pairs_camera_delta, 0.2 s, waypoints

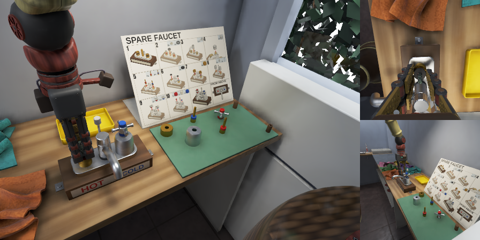R -232 66 502, -8 78 63, -53 -57 63, 25. Camera 1350, 9 -78 -62

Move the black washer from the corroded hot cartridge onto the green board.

position x=+0 y=+0 z=+0 rotation rx=+0.3 ry=-0.1 rz=+0.2 grip=-4
